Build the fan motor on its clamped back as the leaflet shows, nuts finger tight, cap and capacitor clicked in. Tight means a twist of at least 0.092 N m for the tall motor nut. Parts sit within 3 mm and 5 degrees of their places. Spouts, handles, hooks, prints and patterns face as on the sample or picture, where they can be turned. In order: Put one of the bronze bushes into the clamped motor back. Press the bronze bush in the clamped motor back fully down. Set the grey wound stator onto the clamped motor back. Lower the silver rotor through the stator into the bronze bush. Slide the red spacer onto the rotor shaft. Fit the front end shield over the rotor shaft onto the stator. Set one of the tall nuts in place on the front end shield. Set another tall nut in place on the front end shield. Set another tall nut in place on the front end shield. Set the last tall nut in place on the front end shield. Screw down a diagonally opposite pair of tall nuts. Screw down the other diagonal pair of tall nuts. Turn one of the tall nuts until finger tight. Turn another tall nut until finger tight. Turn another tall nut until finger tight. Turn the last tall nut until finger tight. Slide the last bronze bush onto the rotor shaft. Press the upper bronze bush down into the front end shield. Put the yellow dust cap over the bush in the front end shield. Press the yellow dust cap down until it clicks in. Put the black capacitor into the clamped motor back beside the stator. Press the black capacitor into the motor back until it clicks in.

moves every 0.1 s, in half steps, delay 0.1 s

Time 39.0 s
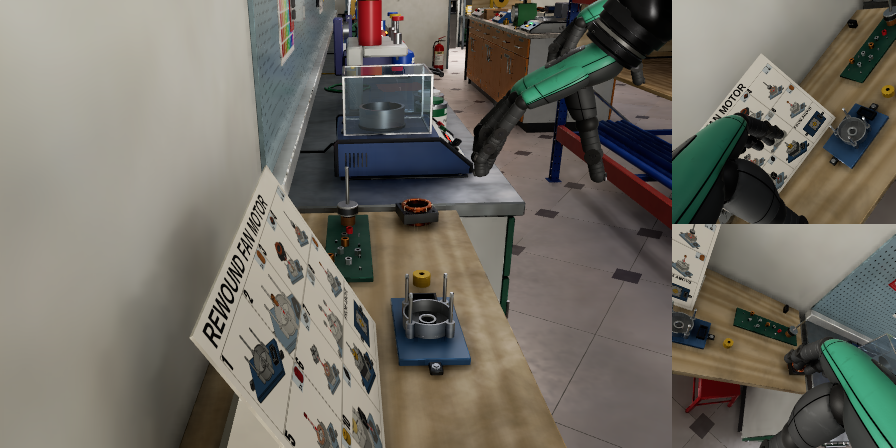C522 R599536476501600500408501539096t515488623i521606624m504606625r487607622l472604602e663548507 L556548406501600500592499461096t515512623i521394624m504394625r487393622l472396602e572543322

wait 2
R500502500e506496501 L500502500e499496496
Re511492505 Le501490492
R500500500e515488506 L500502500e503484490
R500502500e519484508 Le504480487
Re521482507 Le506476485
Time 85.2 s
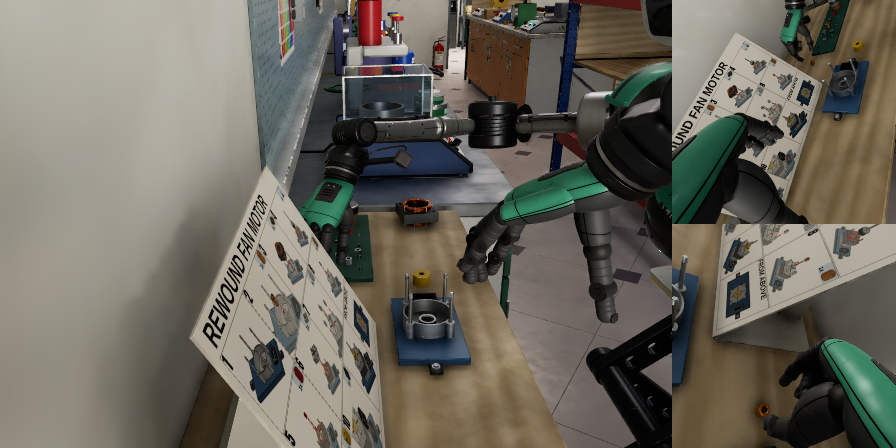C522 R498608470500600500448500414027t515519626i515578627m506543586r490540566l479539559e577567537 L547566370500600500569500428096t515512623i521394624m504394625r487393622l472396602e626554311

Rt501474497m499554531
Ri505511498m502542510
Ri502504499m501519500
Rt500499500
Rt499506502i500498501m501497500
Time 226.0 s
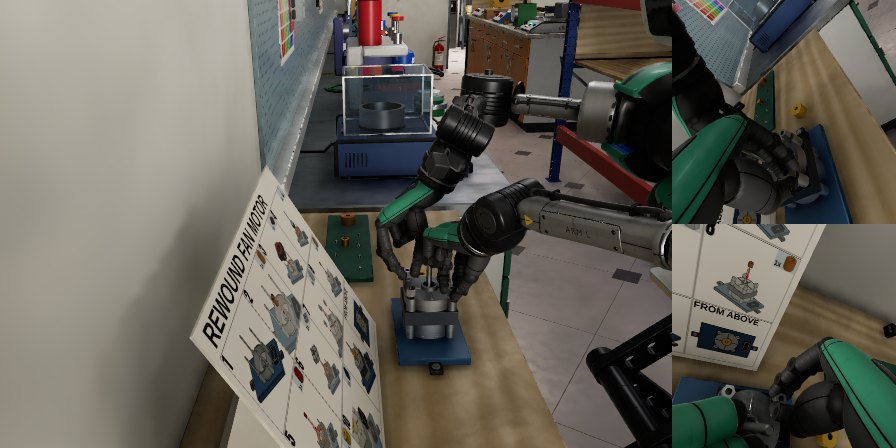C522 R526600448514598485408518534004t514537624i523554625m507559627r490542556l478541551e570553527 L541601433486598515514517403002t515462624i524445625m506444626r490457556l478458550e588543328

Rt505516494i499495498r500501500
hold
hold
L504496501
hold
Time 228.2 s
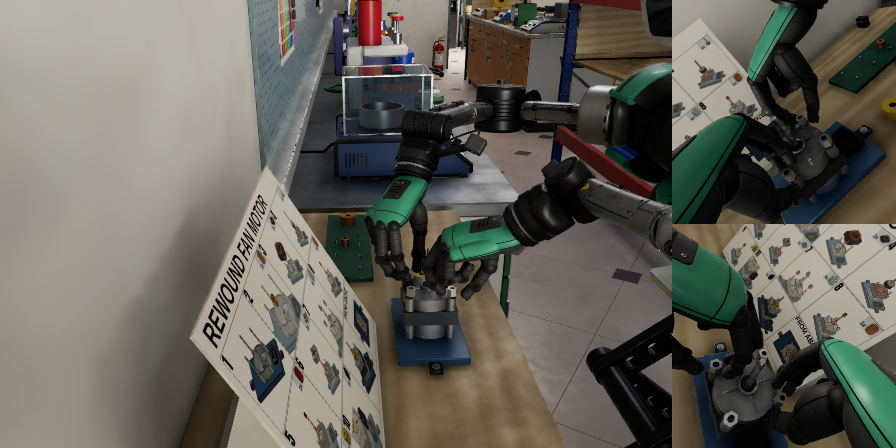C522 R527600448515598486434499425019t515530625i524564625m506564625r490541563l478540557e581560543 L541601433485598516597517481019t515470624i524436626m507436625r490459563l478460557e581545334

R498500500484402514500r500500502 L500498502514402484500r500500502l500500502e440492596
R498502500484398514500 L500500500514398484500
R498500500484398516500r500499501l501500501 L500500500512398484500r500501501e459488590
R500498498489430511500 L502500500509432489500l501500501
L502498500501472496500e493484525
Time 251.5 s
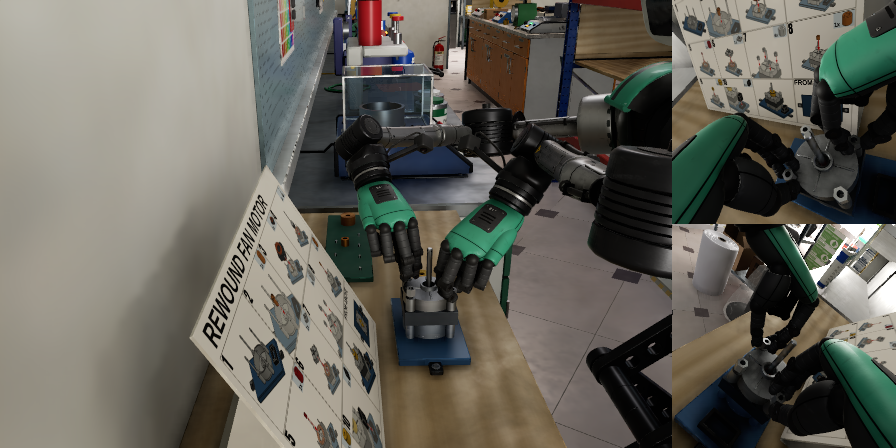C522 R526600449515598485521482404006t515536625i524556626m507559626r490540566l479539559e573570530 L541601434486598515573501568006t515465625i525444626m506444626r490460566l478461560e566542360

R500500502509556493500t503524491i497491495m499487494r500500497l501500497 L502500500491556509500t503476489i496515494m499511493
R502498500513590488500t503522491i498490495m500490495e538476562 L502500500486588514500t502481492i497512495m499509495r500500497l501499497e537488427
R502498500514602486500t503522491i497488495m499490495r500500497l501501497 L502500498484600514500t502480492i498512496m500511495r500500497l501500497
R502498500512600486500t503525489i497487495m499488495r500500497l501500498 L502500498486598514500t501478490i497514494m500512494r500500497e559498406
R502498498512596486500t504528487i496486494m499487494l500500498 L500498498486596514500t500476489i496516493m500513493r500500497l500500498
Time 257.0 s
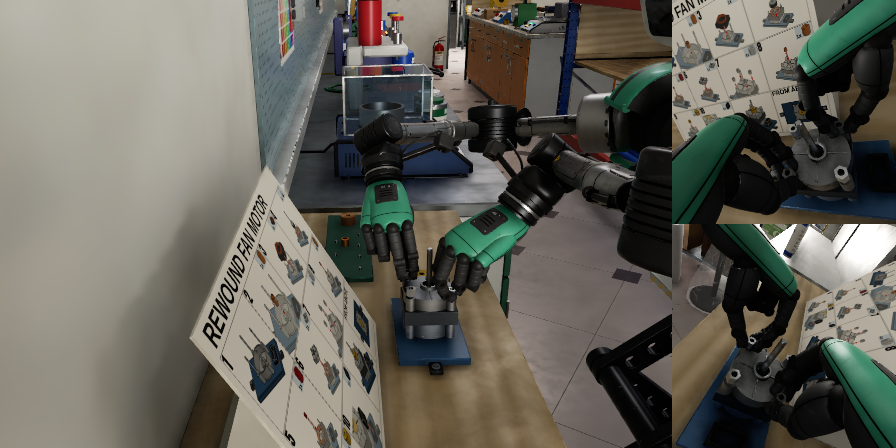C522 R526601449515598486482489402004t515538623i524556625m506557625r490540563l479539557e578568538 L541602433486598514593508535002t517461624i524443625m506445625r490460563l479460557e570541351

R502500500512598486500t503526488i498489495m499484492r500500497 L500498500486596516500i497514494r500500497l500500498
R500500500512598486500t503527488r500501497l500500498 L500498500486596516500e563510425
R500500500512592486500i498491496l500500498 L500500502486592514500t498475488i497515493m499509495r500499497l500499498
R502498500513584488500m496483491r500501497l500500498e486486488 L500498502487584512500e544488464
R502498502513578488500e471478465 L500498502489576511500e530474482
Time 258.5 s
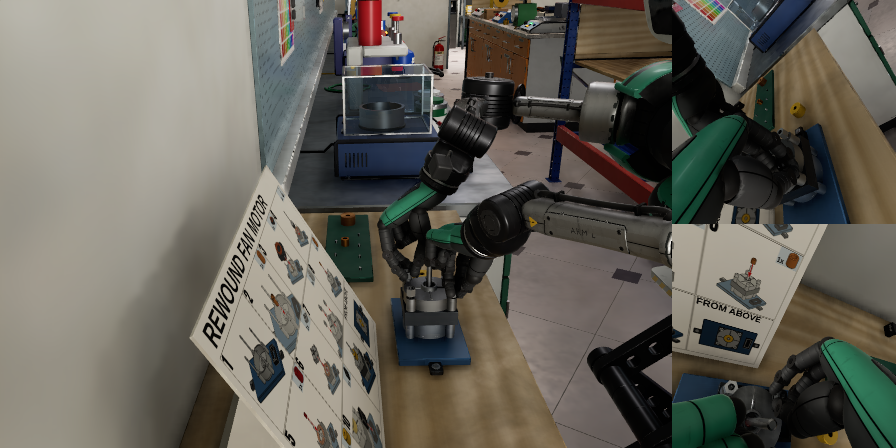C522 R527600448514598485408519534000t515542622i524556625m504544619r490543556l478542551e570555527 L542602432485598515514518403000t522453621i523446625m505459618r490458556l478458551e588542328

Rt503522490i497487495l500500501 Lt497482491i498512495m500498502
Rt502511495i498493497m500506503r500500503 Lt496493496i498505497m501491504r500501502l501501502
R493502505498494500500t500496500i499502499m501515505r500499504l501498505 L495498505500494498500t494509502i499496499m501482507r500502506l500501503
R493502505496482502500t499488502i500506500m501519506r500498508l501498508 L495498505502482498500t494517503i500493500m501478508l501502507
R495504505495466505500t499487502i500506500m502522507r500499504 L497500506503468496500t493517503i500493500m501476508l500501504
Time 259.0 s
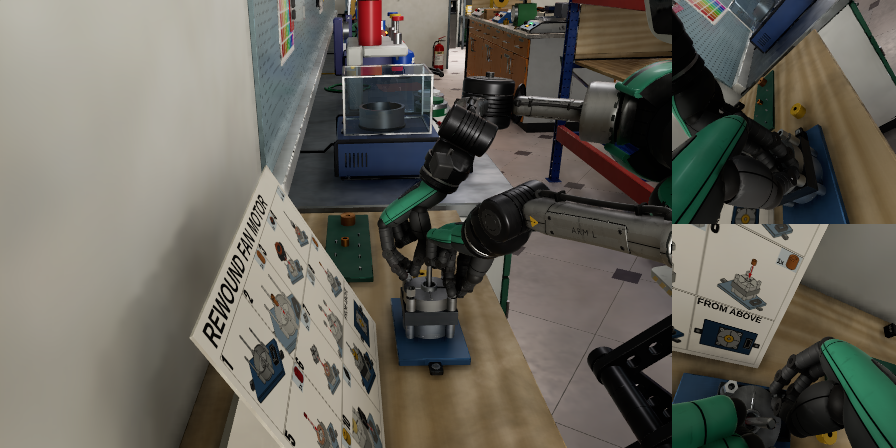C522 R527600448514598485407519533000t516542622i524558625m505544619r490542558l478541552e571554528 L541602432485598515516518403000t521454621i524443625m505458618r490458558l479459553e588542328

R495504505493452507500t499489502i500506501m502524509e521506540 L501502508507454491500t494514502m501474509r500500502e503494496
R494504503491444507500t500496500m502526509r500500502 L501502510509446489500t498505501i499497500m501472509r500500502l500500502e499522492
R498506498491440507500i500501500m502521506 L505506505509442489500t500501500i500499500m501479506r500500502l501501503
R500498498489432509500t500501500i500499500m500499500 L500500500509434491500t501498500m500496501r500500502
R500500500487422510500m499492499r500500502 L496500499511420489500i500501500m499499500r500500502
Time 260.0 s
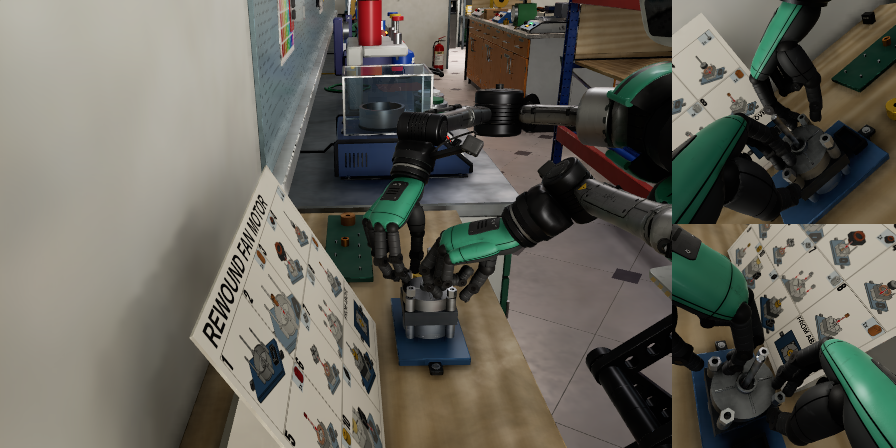C522 R526601449515598487437499422019t515530624i524564625m506564625r490541566l479540559e581563543 L541602433486598516597517484019t515470625i524437625m506434626r490459566l479461560e578545337

R498500500484400514500 L500498502514398484500m500501500e444500596
R498502500484396516500 L500500502516394482500e454496597
R498500498485420512500 L502500502510420487500e473482572
R500500498493462505500 L504498499501462496500
L504498499
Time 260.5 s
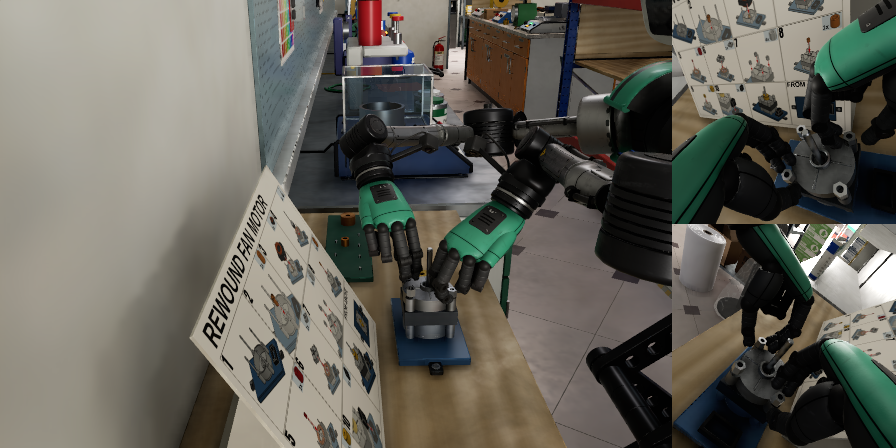C522 R525601449515598485518482403019t515530624i524564625m506564625r490541566l479540559e574570531 L540602434486598516575500566018t515470625i524437625m506436625r490459566l479461560e566542359

hold
Lt500499500m500501500
Rt500505500i500495500m500495500 Lt500494500i500504500m500505500
hold
Rt500505500i500495500m500495500 L500498500t500494500i500505500m500505500
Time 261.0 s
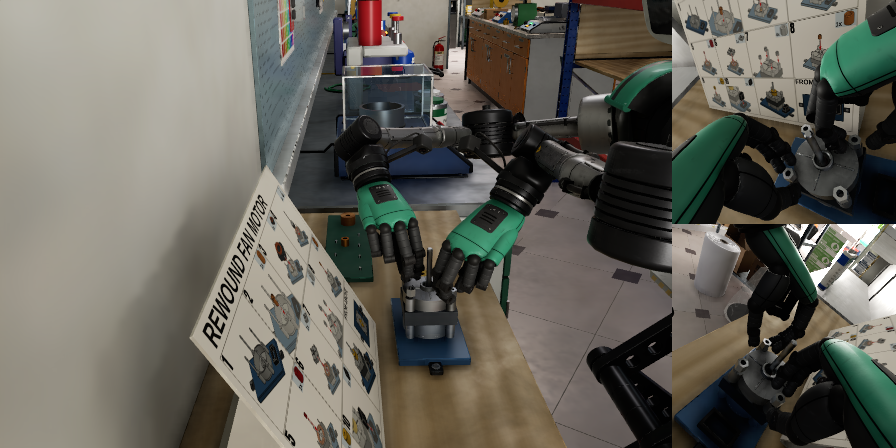C522 R526600449515598485523482404017t515531624i524563625m506563625r490541566l479540559e573570530 L541601434485598514572501569016t515468625i524437625m506438625r490459566l479461560e566542361

Rt500505500i500495500m500495500 L500498500500502500500t500494500i500505500m500505500
R502498502502502500500t500505500i500495500m500495500 Lt500499499i500505500m500505500
Rt500500499i500495500m500500499 Lt500500499i500505500m500501499
R500500500502506500500t500502499i499498499m500498499 L500500500500506500500t501490497i499503499m500504498
R500500500502512500500t501513495i498494497m499492496r500500499l500500499 L502500502498514502500t502478493i498507497m499508496r500500498l500500498
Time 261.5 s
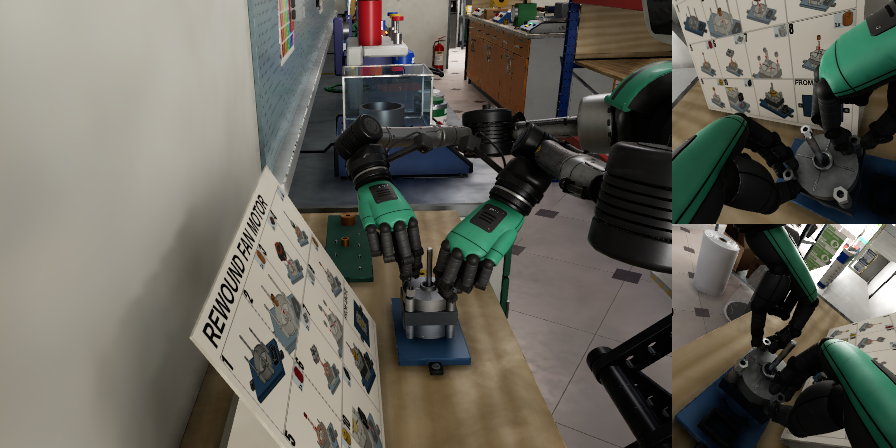C522 R526600449515598486522483404006t515536625i524556626m506558626r490541566l479540559e573570530 L541601434485598514573501568007t515466625i524444626m507443626r490459566l479461560e566542360

R502500502505540495500t502522492i497491496m499488495r500500497l500500497 L502500500493540507500t504468486i497511494m499513493r500500497
R502500502511580489500t502522492i498490496l501500497e534482558 L502500498487578512500t504468486i497514494m499515493l501500497e530488436
R502498500514600486500r500500497 L502500498486598514500r500500497l501499497
R502498498514600486500t504521491i497488495m500489495r500500497l501501498 L500500498486600516500t503471487i497515494r500500497e555500406
R502498498512598486500t505526488i497488495m499487494l500500498 L500500502486598516500i497517493m498513493l500500497
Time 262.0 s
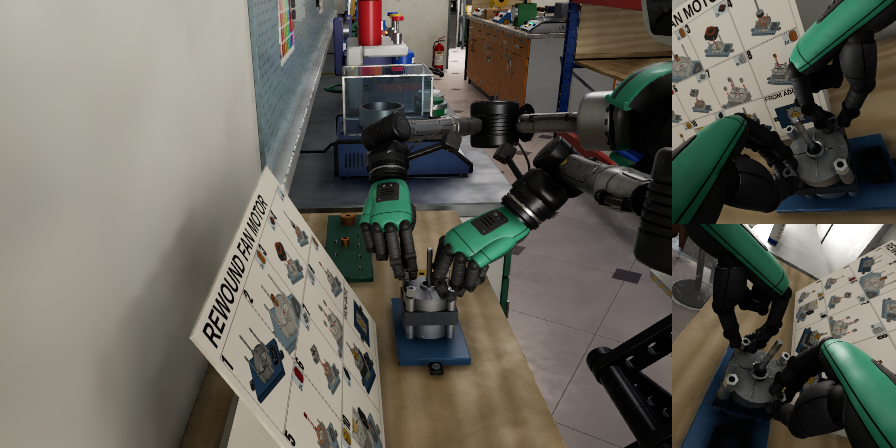C522 R526600449514598486471491405002t514539624i524555625m506556625r490541563l479540556e579567540 L541602433486598514596511524003t516461624i524442626m507444625r490459562l479461557e572540348

R502500500512596486500t506528487i497488495m499487493r500500497l500500498 L500500502486596514500t500472486r500500497l500500498
R500500500512594486500m499486493r500500497l500500498 L500500502488594514500e560506434
R498500500512588486500t506525489i497492497m500488494l500501498 L500500502488586514500t498474487m500510494r500499497l500499498
R498500502512580486500t507522491i498495498m500488495r499501497l500501498e484486484 L500498502489578511500e533478478
R500500502511574489500t508521492i498496498m500489496l500501498e471476463 L501498504489574511500t497476488i495517492m500509495l500499498
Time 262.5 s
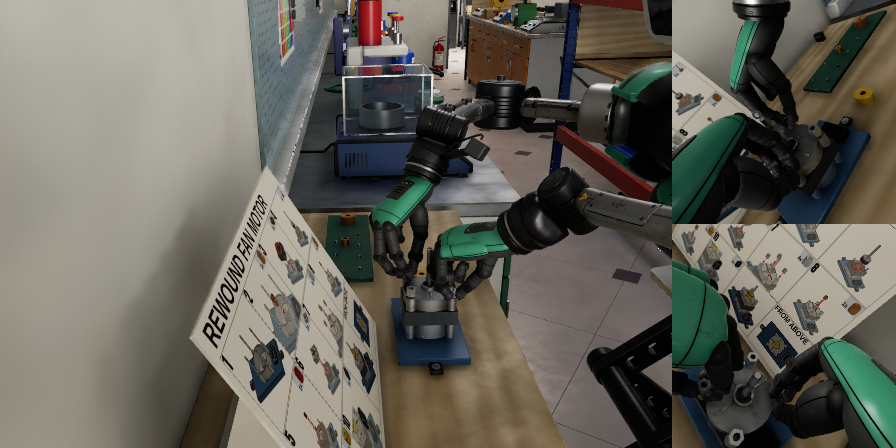C522 R527600448514598485409507460001t511539624i524552624m505557625r491541559l479540553e580558542 L541602432485598514578520441000t519458623i525443626m506447624r490459559l479460554e587541329

R500500502511568491500 L503498506491566511500
R500500502509560491500r500501499l500501499 L503498506493558509500t495476488m499508495r500499499l500499499
R500500502507554489500t506524490i498492497m499488495 L503498506493554507500
R502500502507552491500t507529487i498490496m499486493r500501499 L503496506491552507500e486538498
R502500502505534493500t506530486m499486493r500501499 L505496505495536505500t494476488m499507496r499499499l500499499
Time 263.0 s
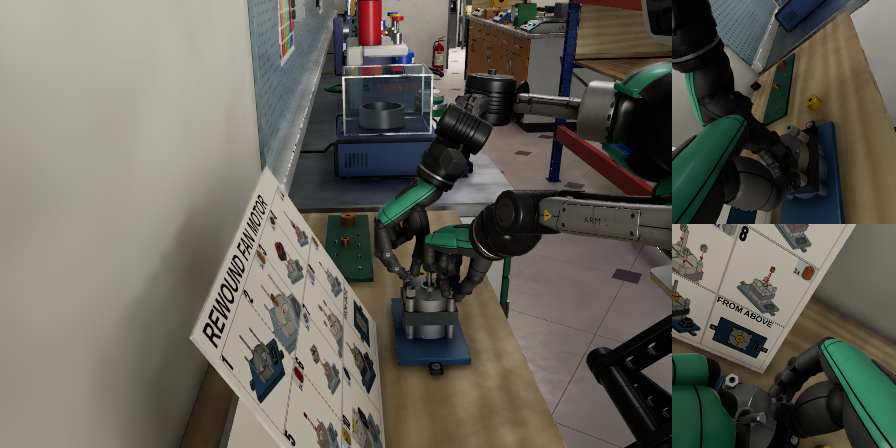C522 R526600448514598485403517519002t514537624i523553625m506556625r490542557l478542551e573554531 L540602432485598515530519407000t519459623i523442626m506448624r490458557l478459552e589537329

Rt504529487i497488495
Rt504526488i497490495m500488494
Rt505528487i497488495m501488494
Rt504522490i497490495m501490494 Lt495480491i498515494m501507496
Rt501509497i499496498m500496498 Lt498492497i499506498m501502498
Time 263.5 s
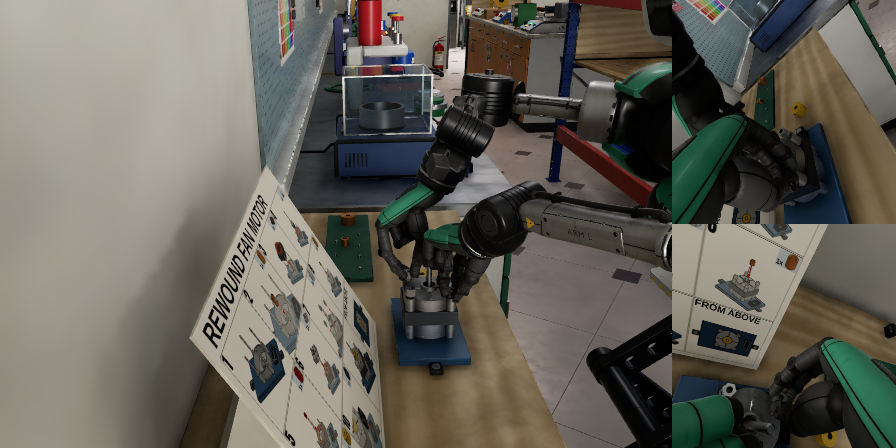C522 R527600448515598485408519534000t514539624i524554625m505555625r490543556l478542551e571553527 L541602432485598515515518403000t518459623i523442625m505448624r490457556l478458551e588543328

R498500500498498500500t499500500i499500500m499500500 L503498506500498500500t500501500i500499500m500499500
R500498502496488502500t500499500i500501500m499501500 L503498506502488498500i499498500
R500500502497474504500t500499499i500502500m499503500 L504498503503474496500t500501500i499498500m499498500
R500500502495458507500t500499499i500502500m499503500e518502532 L504500503505460493500t499501500i499498500m500497500
R500500502493448507500t500496499i500505500m500507500r500500501l500500501 L504502503507450491500t499504500i500495500m500493500r500500501l500501501e504494499
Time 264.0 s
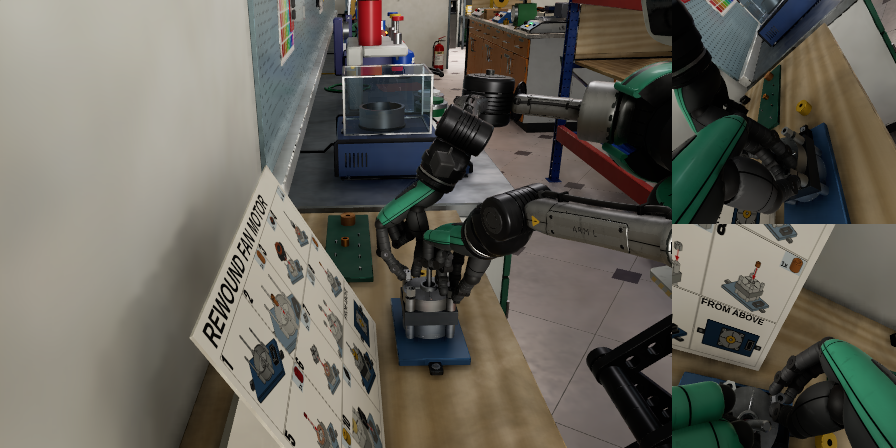C522 R526600448515598485405518525005t514536624i524556625m504555624r490543556l478542551e572554530 L540602432485598516524519405004t518462624i523440626m505446625r490457556l478458551e589541328

R500500502491444507500t500494500i500508500m501510501r500500503l501498503 L504500503507444489500t498507500i500494500m501491500r500502504l501502504e497522494
R500500502489440507500t501494500i499508500m502505501r500499504l501497504 L502500502509440489500t498508500i501496500m501491500r500501504l500501503
R500500502489430509500t501497501i500504501r500498507l500499503 L500500500511428489500t498504500i501500500m501493500r500502507l501502505
R500498502487418512500r500499504l500499502 L498500502513418488500i501502500m502495501l500500503
R500498502485412512500t500501500i500499500r500501504l500500502 L499500504513412488500i500502500m501500501r500500504l500500503e451502544
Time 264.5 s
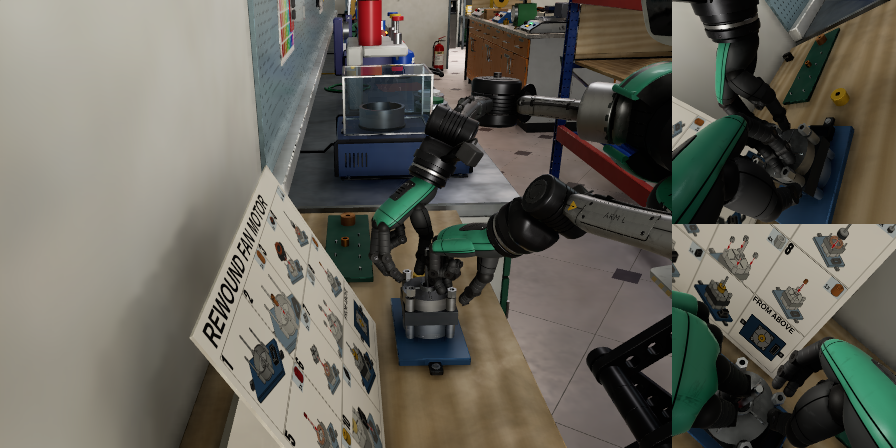C522 R527600448515598486405510470020t515529624i524564625m505564625r490541560l479540555e579557540 L541602433486598515571520432020t516470624i523434626m505435625r490459560l478460554e588544328

R498498502486410514500r500500502 L498498502512408486500m500503500r500500502l501500502
R498500502486406514500r500500502l500500502 L500498502514404486500r500500502l501500502e435488577
R498502500484404514500 L500500502514402486500
R498500498484400514500r500499501l500500502 L498500502512400484500m500501500l500500501
R498498500484396514500r500499501e462524442 L500500502514398482500r500500501e448502597
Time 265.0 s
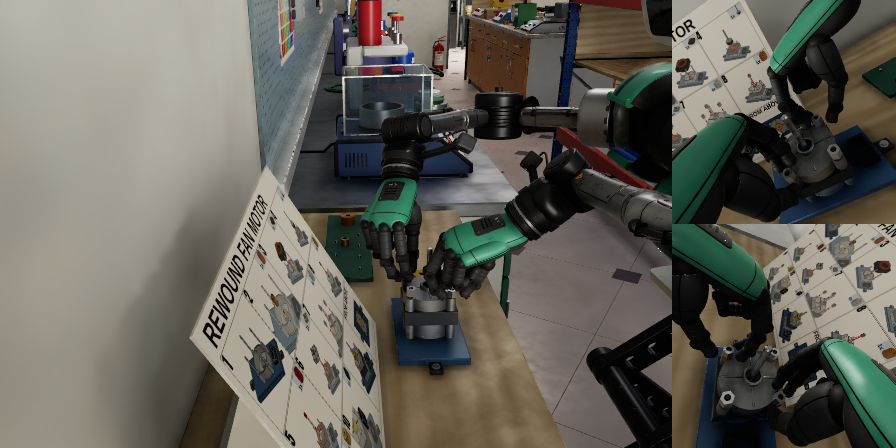C522 R526600449515598486451495413018t515530624i524563625m506563625r490541564l478539557e580565541 L541602434485598516599515503018t515470624i524436626m506436625r490460565l479460558e573543344

R500500500486402514500m501500500 L502500500512404484500l500501501e465480587
R500498498489440509500r500500501l501500501 L504498499507440489500
R502500498
hold
L502500500
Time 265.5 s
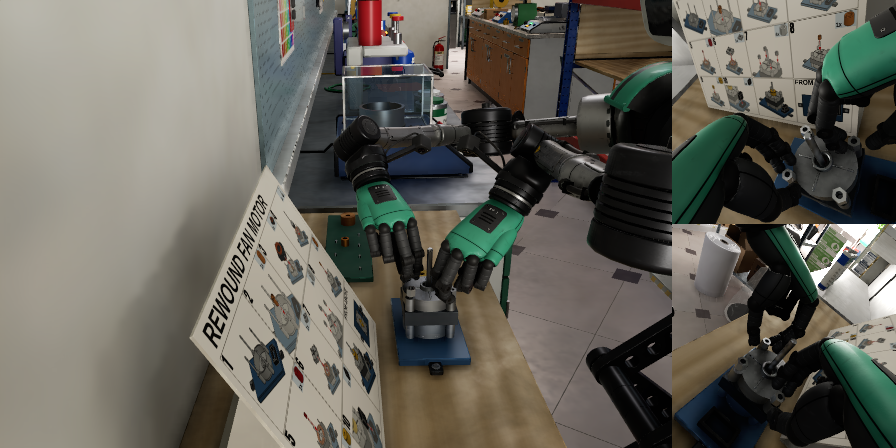C522 R526600449515598485523482404018t515530624i524563625m507563625r490540566l479539559e573569530 L541601434485598515572500569018t515470624i524436626m506437625r490460566l478461560e566542360

Rt500502500i500498500m500496500 Lt500497500i500504500m500503500l501500500
Rt500504500i500496500m500495500 Lt500496500i500506500m500505500
Rm500495500 Lt500496500i500506500
Rt500504500i500496500m500494500 Lt500496500i500506500m500505500
R502500500500502500500t500504500i500496500m500497500 L502500500498502500500t500496500i500506500m500505500
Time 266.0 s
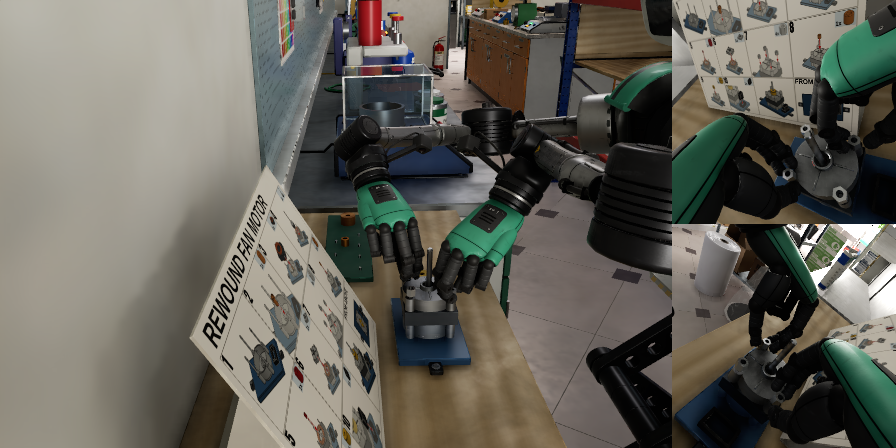C522 R526600449515598485523482404012t515533624i524560625m507559626r490540566l479539559e573569530 L541601434486598515572500569010t515466624i524441626m506441625r490460566l479461560e566542360

Ri500496500m500500499 Lt500496500i500502499m501500500
R500500502502504500500t500499500i500495500 L502500502500504500500t500495498i499505498m500503498
R500500502502510500500t501505498i499498499m499494498r500500499 L502500502500510502500t501484494i498509496m499507496r500500497l500500498
R502498500504524498500t502515494i498493497m499488496r500500497l500500498 L502500500497524504500t503476489i497515494m499514493
R502500502509560491500t502516495m499489497 L500498500491558509500t503474488i496516493m499514493r500500497l501500497e522484453
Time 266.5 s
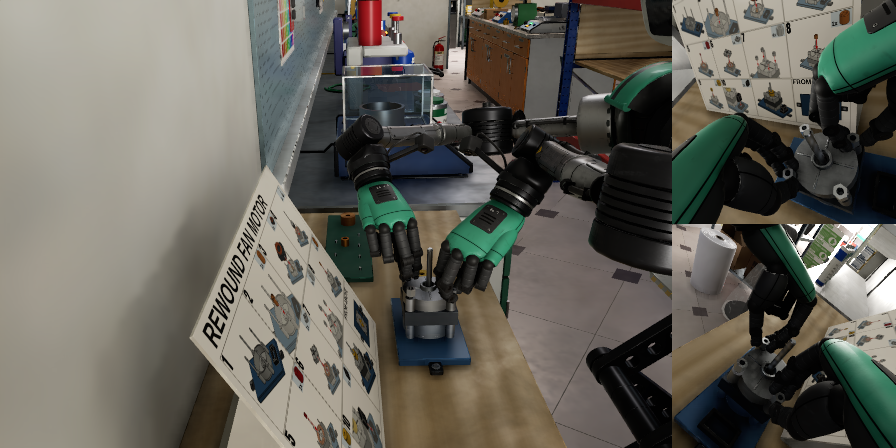C522 R526600449515598486520483404008t515535624i524557626m507559625r490540566l479539559e573569531 L541602434486598515574501567005t515463624i524443626m506442625r490460566l479461559e566542359

R502498502514590486500t502517494i498492497m499491496r500500497l501500497 L500498498486590514500r500500497l501499497
R502498502514600486500t502519492i498491496m499490494r500500497 L502498498484600516500r500500497
R502500500514600486500t503523490i498489495m499486492r500500497l501501498 L502500498486598516500i497516493r500500497l500500498e557506410
R500498500514596486500t505525488i498488495m499484491r500500497l500500498e513456523 L500500498486596516500r500500497l500500498
R500498500512594486500r500500497l500500498 L500498500488594514500
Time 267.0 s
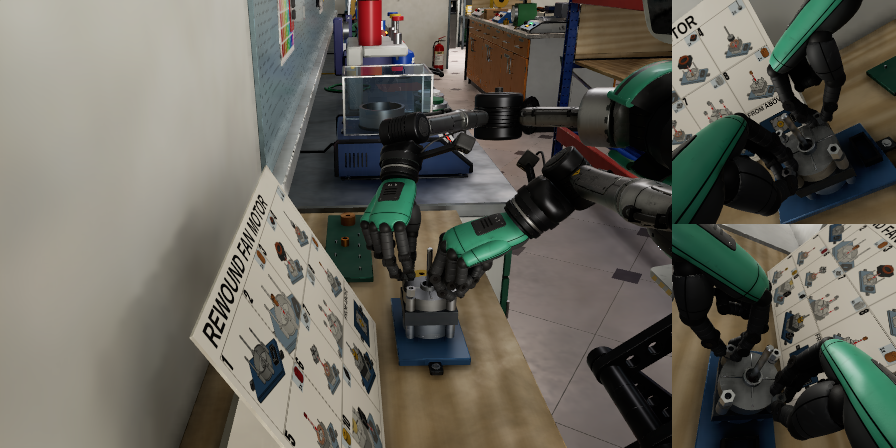C522 R526601449515598486446496416003t514539623i523556625m505557626r490540562l479540556e581563543 L541602433485598514599515497001t516460623i524444626m505446624r490460561l479460555e576540341

R500498500513590488500t505523490i498490496m502485492l500500498 L498498500488588514500m500509496r500499497l500499498e553504443
R496496499511582491500t505522490m502498499r500501497l500500498e476484473 L500498502490582513500e540486465
R494494499511578491500t505522489i497489495m501498499l500501498 L500500502489576511500
R496496497511572491500t504524489i496487495m500496499 L500500502489570509500t503478490i495516493m500510494r500499498l500499498e516468498
R494496497509562491500r499501499l500501499 L500498502491562509500
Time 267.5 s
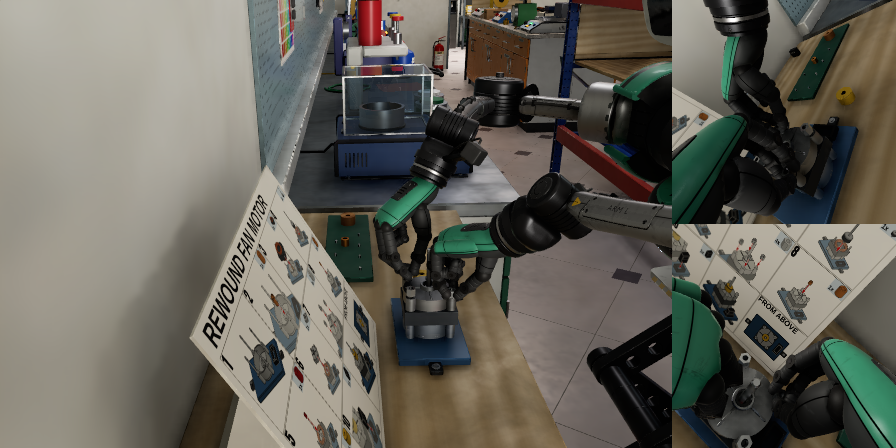C522 R527601449515598485403511479000t515541622i525555625m505545620r491541558l479540553e578556540 L541602433485598514564521426000t515459622i525446625m505446624r490459558l478459552e589539328

R494496499509556491500r499501499l500501499 L501498504493556509500e498500500
R494498499509554491500 L499498504493552509500t504477490i495511495m501511494r500498499e491536493
R494498499507546493500t504525488i496486494m500496498r500501499 L499498506495546507500t502477489i498504499m501512494
R494498501503526496500 L501496506497528504500
hold
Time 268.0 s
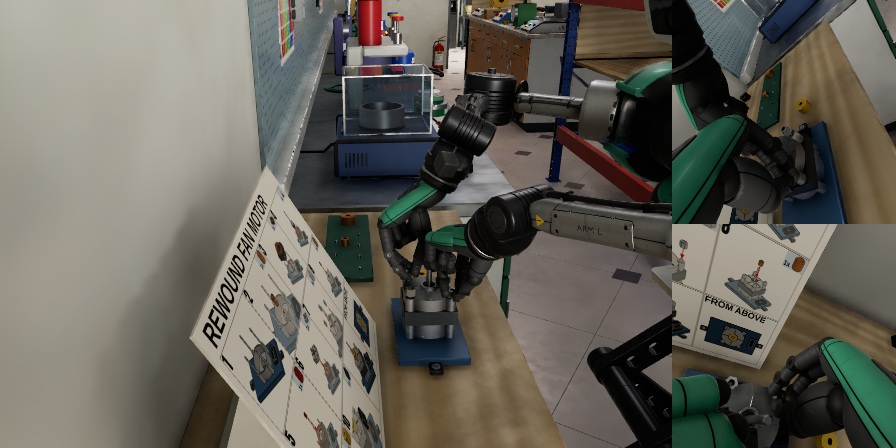C522 R527600448514598485405518527000t514541623i525555625m505543620r490542556l478542551e571553529 L541602432485598515523518404000t516457622i522457621m504446625r490457556l478459551e588541328

R495506507502502498500t503521491i497494498m500498499
Rt502516494i498497499m499500500 L501498510
Rt501513495i498498499m500501501r500500501l500500501 Lt504479490
Rt501506498i500502500m501507503r500500503l501499503 Lt503489495i500497500m501508495r500502502l500500502
R497508508500496498500t500494501i501508501m501516504r500499504 L499498510500496498500t501504501i503486503m502498498r500501504l500501503
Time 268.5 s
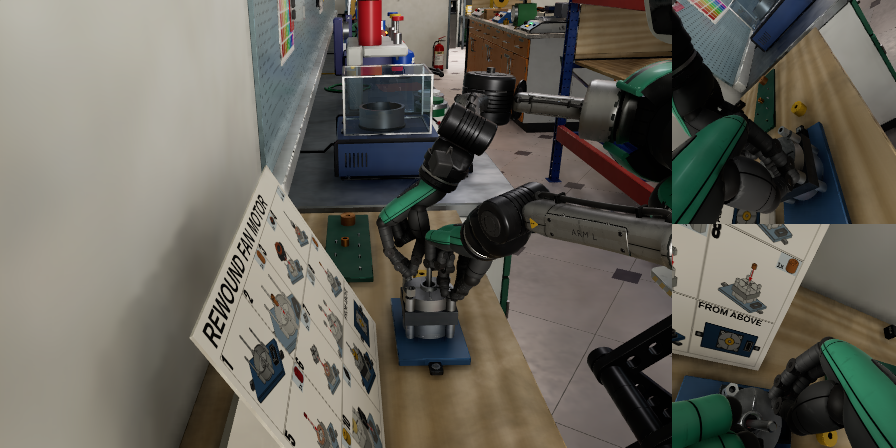C522 R527599447514598485408518534000t516543623i523551624m505543620r490542556l478542551e571552527 L541602432485598516515518403000t514456622i521457622m504445626r490457556l478459551e588542328

R497508508498484500500t499487502i501512502m501520505r500499506l500499504 L499498510501484496500t500513502i502483503m502492499r500501506l500501506
R499508508496468502500t498486501m501520505r500499504 L501498510503470496500t500514503i503478505m502493500r500501505l501501504
R501508506493454505500t498488501i500507501m501519507 L501498510505456493500i503473506m501495500e506492497
R499510504493446505500t499496500i500502500m501519507r500500502l500500502e523512539 L497500508507448491500t501504501i503471507m501498500r500500502l500500502e501518494
R496512502493442505500m500519507r500500502e528512543 L496504502509442491500i501482503m500500499r500500502l500500502e497528494
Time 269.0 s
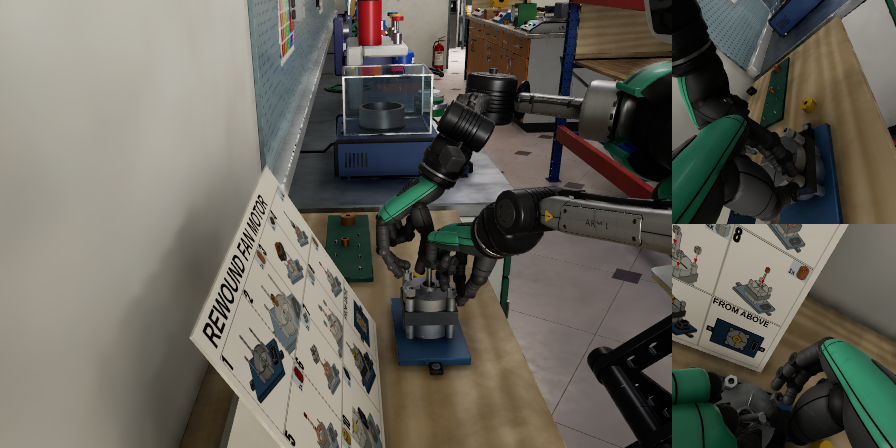C522 R527599448514598485403516518011t515532624i524562626m506553620r490541562l478540556e573554533 L542602432485598515530519407009t514468624i522451621m506435626r490459562l478460556e589540328

R498512500491434507500t500502500 L496502499511434491500i500501501m500501500
R502500500489422509500m500499500r500500502l500500501 L498498498511422489500i500508500r500500502
R500498502487414512500m500493498 L496498501512414486500i499510499l500500501
R496500502485410512500r500499501 L499500504514410486500r500501501e448498549
R496500502485408512500m500496499r500499501l501499501 L499500504514406486500r500501501
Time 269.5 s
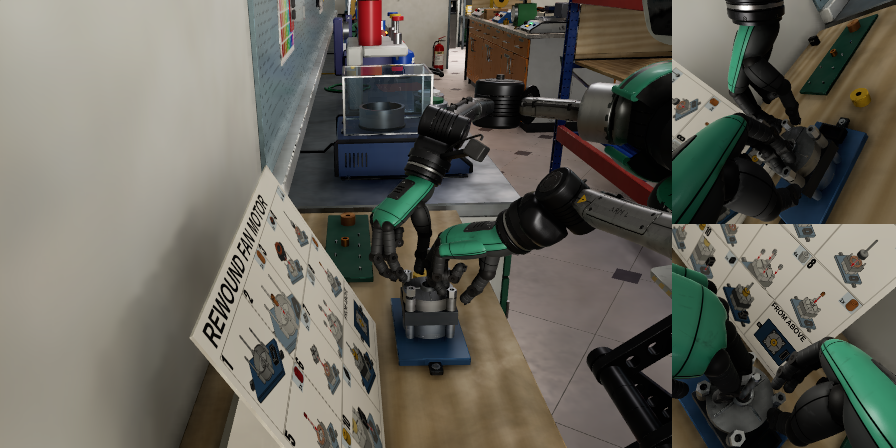C522 R527600448515598486410508457021t515530624i524563626m506569627r490541565l478540558e581559542 L541602433486598515580520444020t515470624i524433626m507436625r490459564l478460558e585545330

R498500502483404512500 L498498502512404486500l501501501
R500500500483402512500 L500500500512402484500e435494595
R498500500484400514500l500500501 L502500500514400484500
R498500498484396516500l500500501e458522437 L502500500514396484500e454496595
R500500498486416514500 L502500502510416487500e470482578
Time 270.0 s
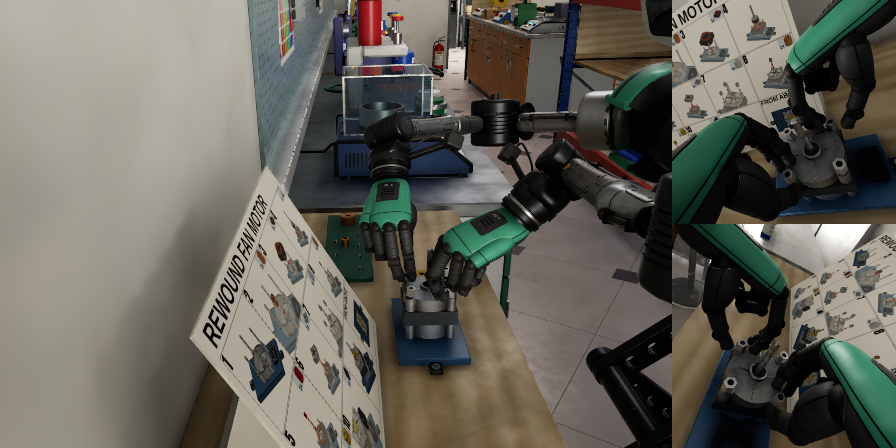C522 R526600449515598486484488402018t515530624i524563626m506563625r490540566l479539559e578568538 L541601434485598516592508537018t515470625i523437625m507436625r490460566l479461560e569545350

R500498498493458507500 L502498502503458492500
R502500500498488502500
hold
hold
hold
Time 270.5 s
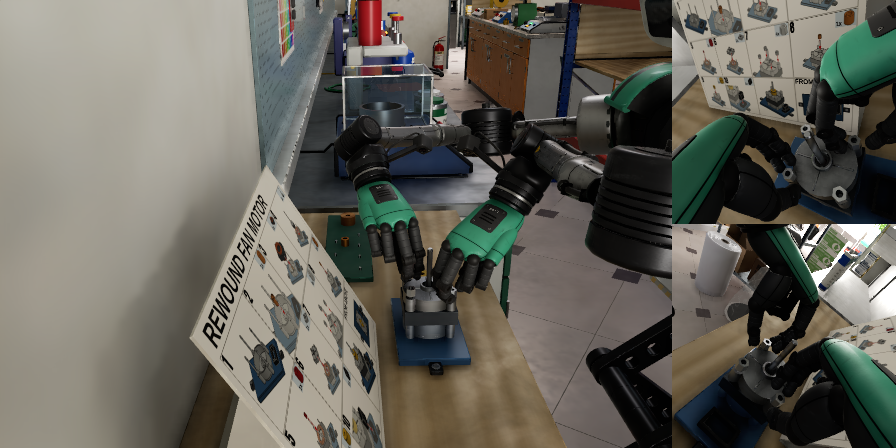C522 R526600449514598485523482404018t515530624i524563626m506563625r490540566l479539560e573569530 L541601434485598515572500569018t515470625i523437625m507436625r490460566l479461560e565543360

Rt500502500i500497500m500497500 Lt500497500i500503500m500503500
R500500500502502500500t500505500i500494500m500495500 Lt500495500i500505500m500505500
R500498500m500495500 Lt500495500m500505500
Rt500504500i500494500m500495500 L502498500500502500500t500495500i500505500m500505500
R500498500500502500500t500504500i500494500m500495500 Lt500495500i500506500m500505500
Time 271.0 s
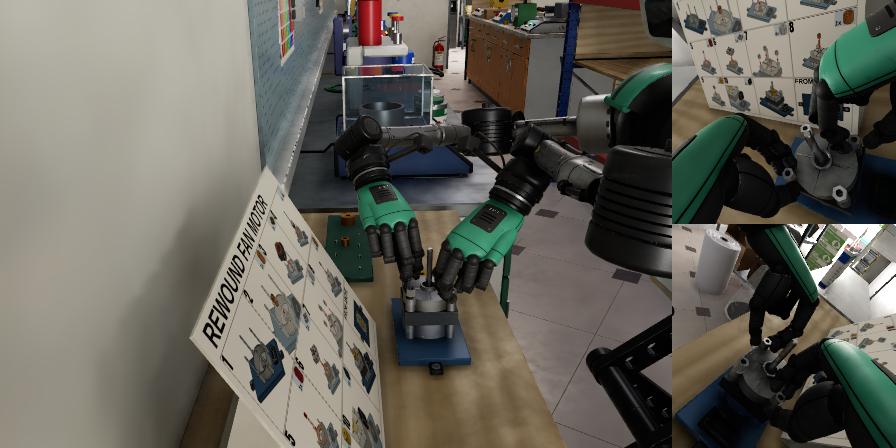C522 R526600449514598486522483404010t515534624i524559626m506559625r490540566l479539560e573569530 L541601434486598514572500569010t515466625i523441626m507441625r490460566l479461560e565543360

Rt500504500i500494500m500500499 L500500500500502502500t500495500i500501500m500506500
R500500502500508498500t500505498i499496498m500497498 L500500500498508502500t501494498i499504498m500503498
R502500502503522496500t502516494i497492496m499492496r500500497l500500498 L500500500496522502500t502483493i498509496m499507495r500500498l500500498
R502500502509556493500t502521491i497491495m499489495l501500497 L500502500491556509500t504474488i497514494m499511493r500500497e521486457
R500500500515590488500t502519492r500500497 L500500500488588514500t503479492i498511496m499509496l501500497
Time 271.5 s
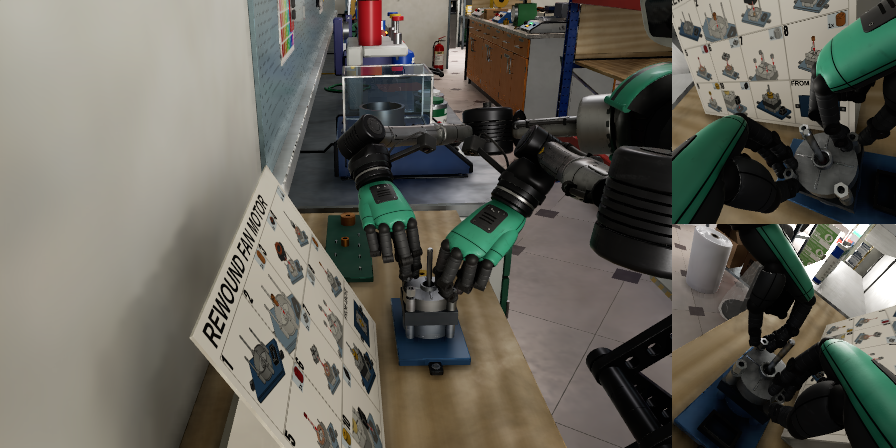C522 R526600449515598486514483402005t515537624i524555626m506558625r490540566l479539559e574569532 L541601434486598514578502563005t515463625i524442626m507444625r490460565l479461559e566542358

R502498500514602486500i498489496m500491496r500500497l501501497 L502500500486600516500t503479491i498511496r500500497
R500498500512600486500t504521491i497488495m500488494r500500497 L500500500486600516500t503476489i498514494m499510495r500500497l501499497e557502410
R500498500512596486500t506524490i497488495m499486493r500500497l500500498 L500500500486596514500t501474488i497515494m500511494
R500498500512594486500t508525489m499485492r500500497l500500498e501458504 L500500500486592514500i497516493r500500497l500500498
R498498500512590486500t509525489i497491496m499484492l500500498 L498498500488588514500r499500497l500500498
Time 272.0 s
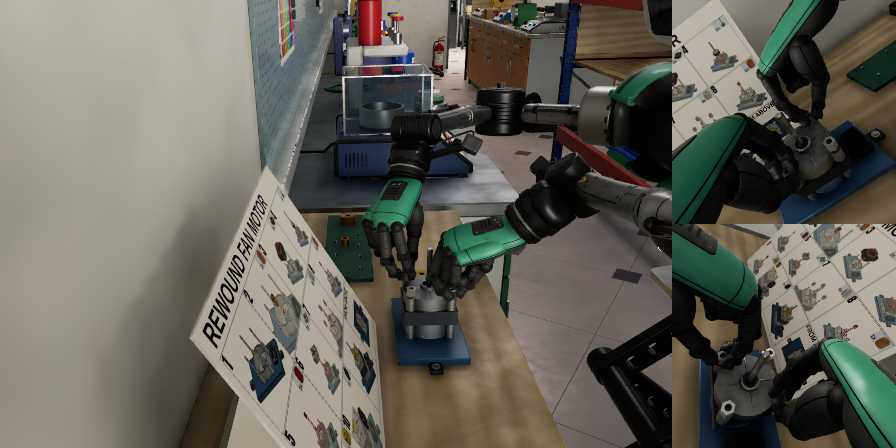C522 R527600448514598486434499425001t511539623i524552624m507558625r490540561l479540555e582561544 L541602433486598514597517481000t518460623i524443625m505446624r491460561l479460555e579541337

R498498500511584489500t510526488i497490495m500483491r500501497l500501498e486482488 L500498502488582514500t498476488l500500498e544490464
R500498500511578489500i497490496l500501498e471476463 L502498504489578511500
R500498500511572489500 L503498506491572511500m499509495r500499498l500499498e518466498
R500496500509564489500t510527488m495483492r499501499l500501498 L503498506493564509500
R500496502509556489500t512528487i497492496 L503498506491556509500e497492504
